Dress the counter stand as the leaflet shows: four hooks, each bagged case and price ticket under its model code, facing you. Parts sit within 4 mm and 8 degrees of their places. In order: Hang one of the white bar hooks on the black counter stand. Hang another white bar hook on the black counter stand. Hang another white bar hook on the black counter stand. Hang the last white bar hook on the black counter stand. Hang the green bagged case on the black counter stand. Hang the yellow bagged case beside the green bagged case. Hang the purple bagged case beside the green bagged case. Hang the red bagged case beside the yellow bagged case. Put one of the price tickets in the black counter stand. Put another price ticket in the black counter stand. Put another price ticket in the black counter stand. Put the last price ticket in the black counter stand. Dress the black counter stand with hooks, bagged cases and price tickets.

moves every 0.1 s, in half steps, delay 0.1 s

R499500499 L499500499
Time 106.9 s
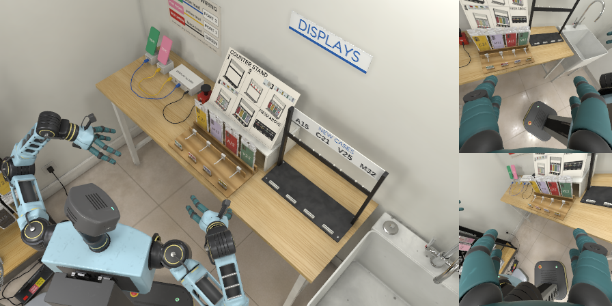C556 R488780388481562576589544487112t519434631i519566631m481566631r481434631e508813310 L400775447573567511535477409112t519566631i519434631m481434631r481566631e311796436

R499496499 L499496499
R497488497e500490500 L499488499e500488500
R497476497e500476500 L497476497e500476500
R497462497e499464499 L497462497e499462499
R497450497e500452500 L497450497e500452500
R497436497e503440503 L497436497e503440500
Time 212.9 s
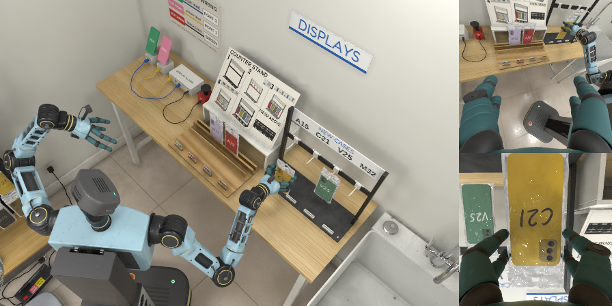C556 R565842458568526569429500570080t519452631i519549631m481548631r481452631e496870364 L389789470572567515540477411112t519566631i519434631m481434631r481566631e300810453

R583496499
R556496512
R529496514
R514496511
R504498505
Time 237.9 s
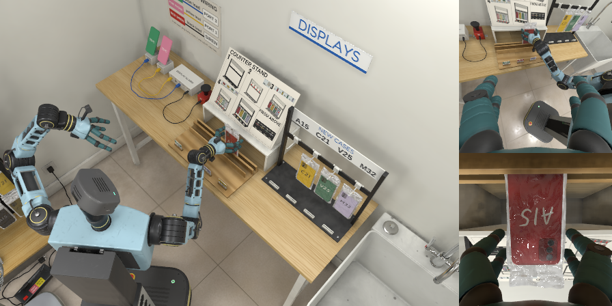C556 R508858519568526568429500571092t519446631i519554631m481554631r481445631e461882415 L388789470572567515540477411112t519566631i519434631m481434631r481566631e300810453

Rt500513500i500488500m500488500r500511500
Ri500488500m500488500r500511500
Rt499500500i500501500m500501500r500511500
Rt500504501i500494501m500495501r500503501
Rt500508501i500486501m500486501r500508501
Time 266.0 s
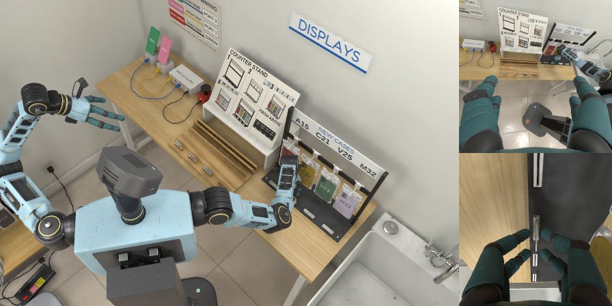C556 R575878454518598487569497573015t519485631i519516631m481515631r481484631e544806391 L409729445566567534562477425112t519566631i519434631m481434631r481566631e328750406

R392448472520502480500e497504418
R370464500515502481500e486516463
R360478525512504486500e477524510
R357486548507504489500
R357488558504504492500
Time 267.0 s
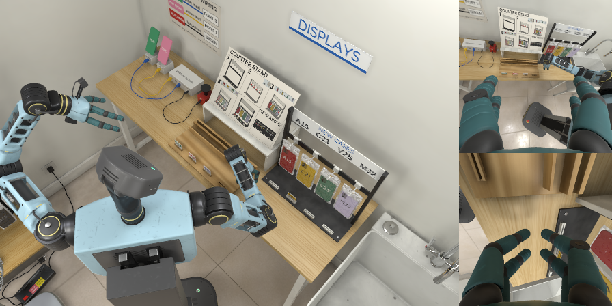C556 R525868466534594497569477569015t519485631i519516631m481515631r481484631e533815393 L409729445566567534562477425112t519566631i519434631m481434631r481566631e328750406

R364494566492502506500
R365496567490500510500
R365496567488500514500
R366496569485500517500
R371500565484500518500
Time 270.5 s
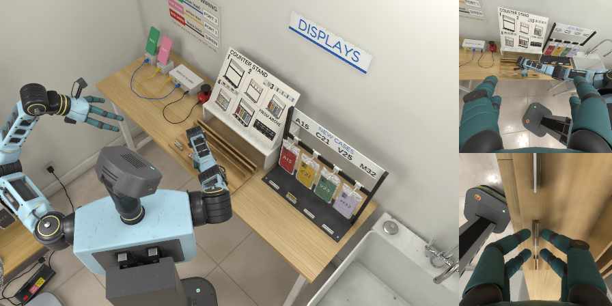C556 R478883491519596481571500571011t519487631i519515631m481514631r481486631e489807431 L408729445566567534562477425112t519566631i519434631m481434631r481566631e328750406

Rt500505500i500496500m500495500r500505500
Rt500505500i500496500m500495500r500505500
Rt500505500i500496500m500495500
R500494497t500502500i500496500m500495500r500505500
R500476497t500499500i500496501m500499500r500500499
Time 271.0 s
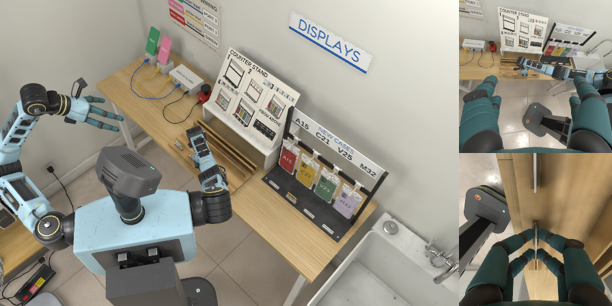C556 R478883491519596481571500571000t519493632i519509631m481508632r481492631e490807431 L408729445566567534562477425112t519566631i519434631m481434631r481566631e328750406

R503454495t500504498i500496498m500494497r500505498
R513426490502500499500t500509496i500490495m500487493r500512494
R526410482505500496500t500514493i500484490m500481489r500519490
R560422463508502491500t500513493i500483490m500481489r500520489
R589446445513502485500t500512494r500519490
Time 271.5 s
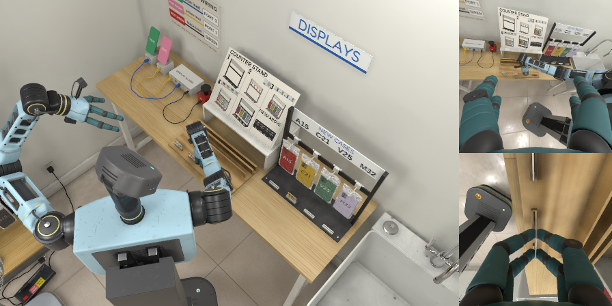C556 R481870489520597484571497571000t519495630i519508630m481506631r481493631e497812426 L408729445566567534562477425112t519566631i519434631m481434631r481566631e328750406

R614474431514502482500i500483491e604538422
R625488426515500481500
R629496422512500483500
R629500422510500484500
R629500422507500487500
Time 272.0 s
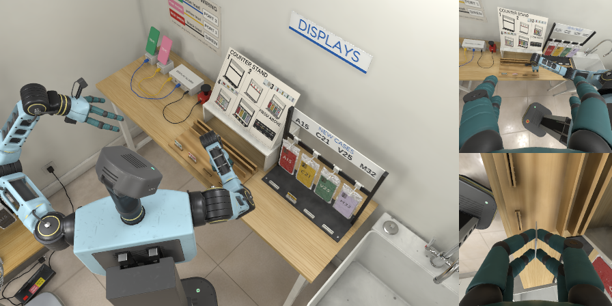C556 R503866477530595494570482569000t519495630i519508630m481506631r481493631e514818411 L409729445566567534562477425112t519566631i519434631m481434631r481566631e328750406

R627500422506500488500
R627500422504500489500
R627500422
R627500422499502493500
R625502420496502495500
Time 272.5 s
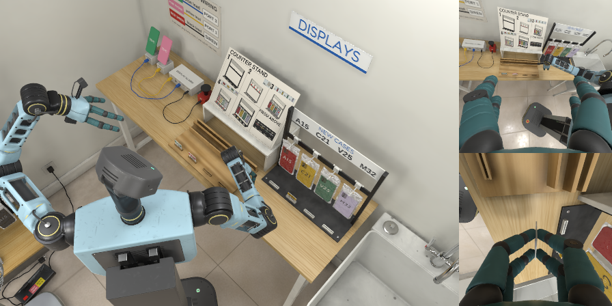C556 R529867461536593498569475568000t519495630i519508630m481506631r481493631e533816392 L409729445566567534562477425112t519566631i519434631m481434631r481566631e328750406

R624502421495502497500
R624502421493502498500
R624500421492500499500
R624500421490500500500
R622502420490500500500
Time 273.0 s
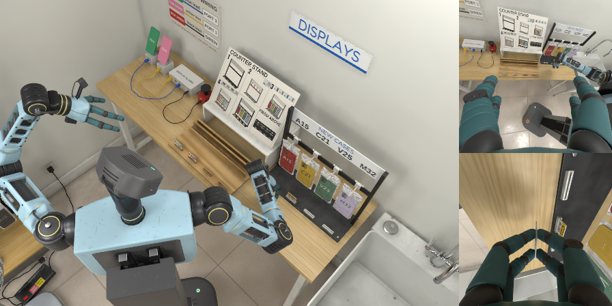C556 R554867445537593494569477569000t519495630i519508630m481506631r481493631e544807375 L409729445566567534562477425112t519566631i519434631m481434631r481566631e328750406

R622502420490502500500
R622502420490502500500
R624502421490502500500e514466459
R624502421492502499500e513468467
R625502420492502499500
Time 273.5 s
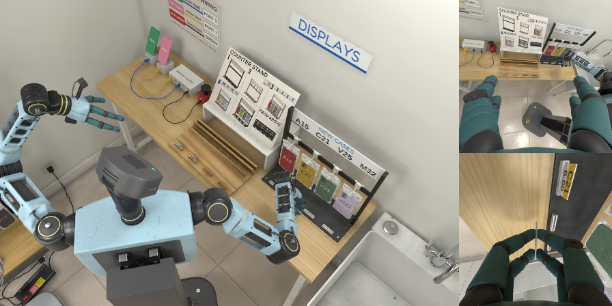C556 R579868429536593487570483570000t519495630i519508630m481506631r481493631e547800363 L409729445566567534562477425112t519566631i519434631m481434631r481566631e328750406

R624504421490500500500
R623510427490500503500
R611528451485500507500
R596542476483500511500
R568546500484500512500
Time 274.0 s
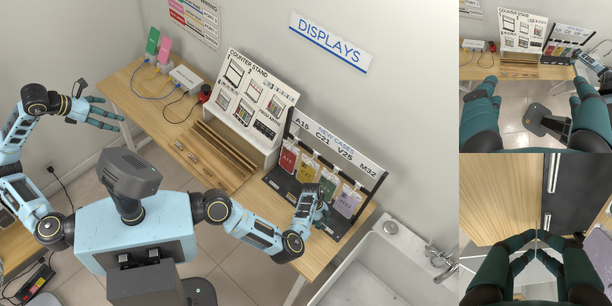C556 R603871415533592480570490570000t519495630i519508630m481506631r481493631e550795362 L409729445566567534562477425112t519566631i519434631m481434631r481566631e328750406

R545536508487500510500
R523522510492500506500
R511510507
hold
R500500500
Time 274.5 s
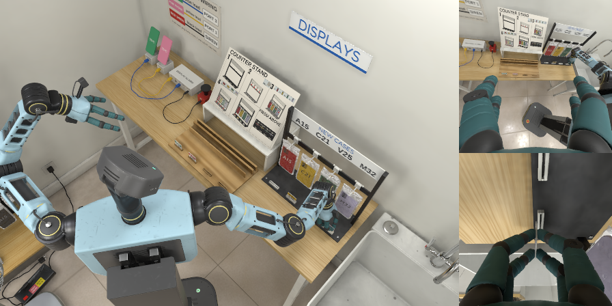C556 R612877417527592473571500571000t519495630i519508630m481506631r481493631e552796376 L409729445566567534562477425112t519566631i519434631m481434631r481566631e328750406

hold
hold
hold
hold
hold
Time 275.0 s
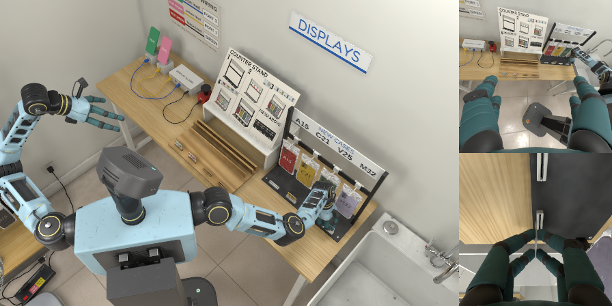C556 R612878417527592473571500571000t519495630i519508630m481506631r481493631e552796377 L409729445566567534562477425112t519566631i519434631m481434631r481566631e328750406

hold
R495498497
hold
hold
Rt500510495i500482490m500482490r500520489
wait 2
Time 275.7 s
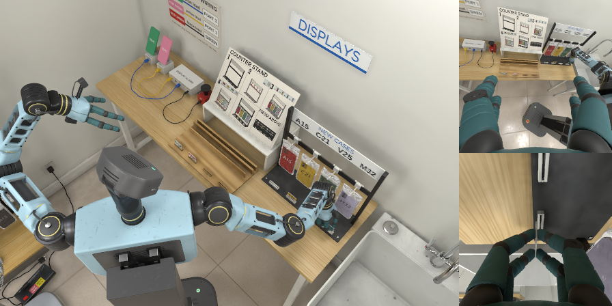C556 R611878417527592473571500571000t519495630i519508630m481506631r481493631e552796377 L409729445566567534562477425112t519566631i519434631m481434631r481566631e328750406

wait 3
R501500502500498500500
R505500503498496501500
R508502507498494501500
R509504508500492500500
R505508506500494500500
R501510502
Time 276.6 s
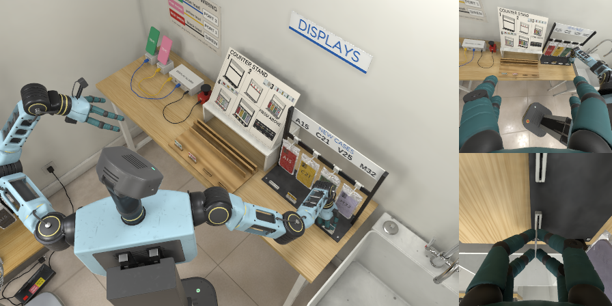C556 R613878418527592473569501573000t519495630i519508630m481506631r481493631e552796379 L409729445566567534562477425112t519566631i519434631m481434631r481566631e328750406

R499512498
R498514497
R494510502
R491506505
R492502503504500502500
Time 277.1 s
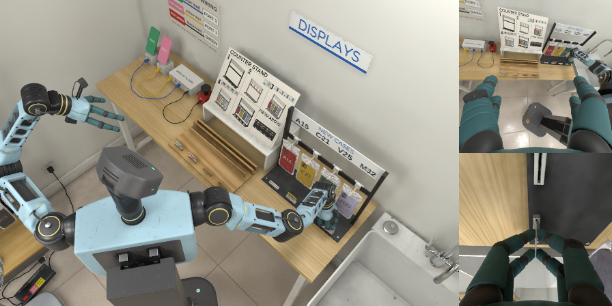C556 R613881418528592473568501574000t519495630i519508630m481506631r481493631e551798381 L409729445566567534562477425112t519566631i519434631m481434631r481566631e328750406

R497502500506500505500
R502502496510500510500
R502502493511500511500
R502502493511500511500
R502502493510500510500
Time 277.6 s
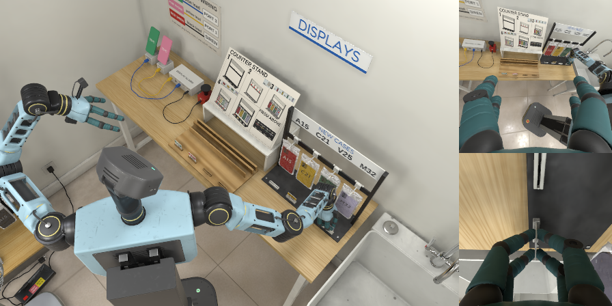C556 R613882419523595478568501574000t519495630i519508630m481506631r481493631e551798381 L409729445566567534562477425112t519566631i519434631m481434631r481566631e328750406

R502502493
R502502493
hold
hold
hold
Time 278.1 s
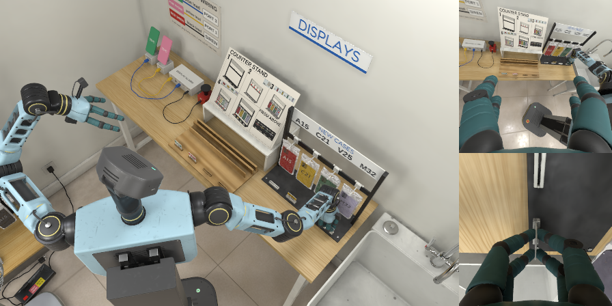C556 R613883418519596482568500574000t519495630i519508630m481506631r481493631e551798381 L409729445566567534562477425112t519566631i519434631m481434631r481566631e328750406

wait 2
R499504498
R499508498t500508497i500486493m500486493r500515492
Rt500503499i500495498m500495498r500505498
Rt500499500i500501500m500501500r500499500
Rt500497500i500503500m500503500r500497500
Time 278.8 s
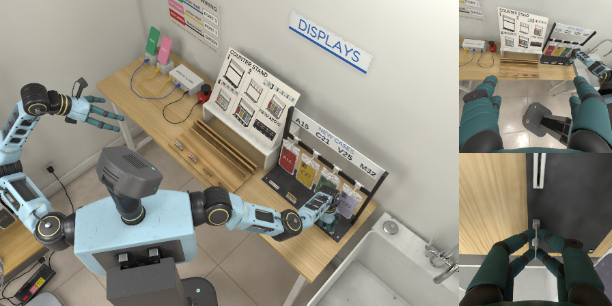C556 R613884418520596482568500574000t519494631i519508630m481507631r481493631e551798382 L409729445566567534562477425112t519566631i519434631m481434631r481566631e328750406

Rt500495500i500505500m500505500r500495500
Rt500491500i500509500m500509500r500492500
Ri500506501m500507500r500494500
Ri500502501m500504500
R498494497t500499500
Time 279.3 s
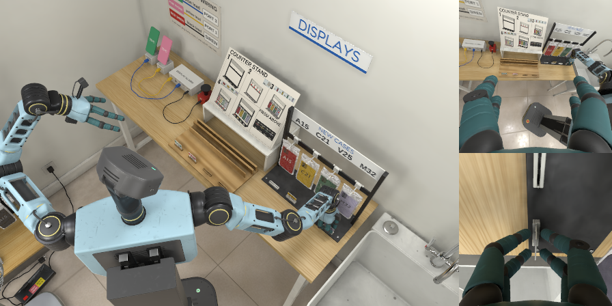C556 R613884418520596482568500574015t519485631i519516631m481515631r481485631e551798382 L409729445566567534562477425112t519566631i519434631m481434631r481566631e328750406

R498480497i500499500
R496462495
R487446487505500496500
R473438475509500493500
R445434462516500485500
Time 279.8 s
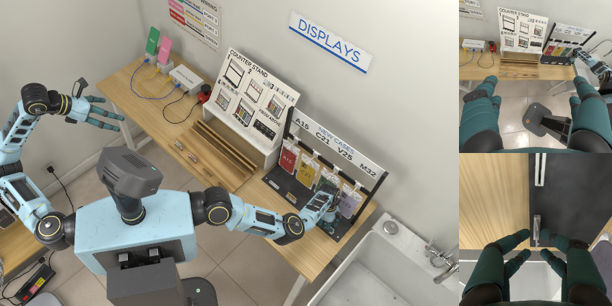C556 R612877417521596484567498574014t519485631i519515631m481515631r481485631e552796373 L409729445566567534562477425112t519566631i519434631m481434631r481566631e328750406

R421430458519500482500e457502354
R402428472516500485500e439524380
R399428495510502490500e443530420
R413440512
R432456517
